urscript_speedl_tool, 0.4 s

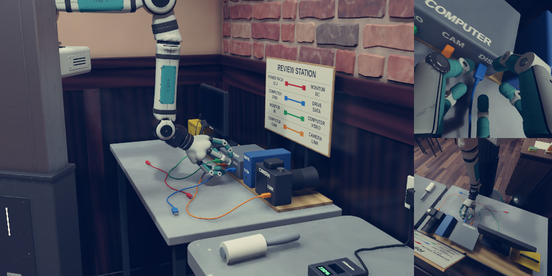R 56 481 1555, 79 55 26, 12 28 -95, 49, tips 0 -32 146, 32 -11 147, 19 26 146, -19 27 147, -31 -10 146. Base. Camera 550, 0 24 97, 100 1 0

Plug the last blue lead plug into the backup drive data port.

speedl(in_tool([-0.008, 0.032, -0.117, -0.21, 0.03, 0.18]), a=5)
rq_move(186)
set_thumb([0.000, 0.005, -0.003])
set_index([-0.012, 0.004, -0.003])
set_middle([-0.005, -0.009, -0.004])
set_ring([0.006, -0.011, -0.003])
set_little([0.008, 0.003, -0.004])
set_base([0.000, 0.000, 0.000])
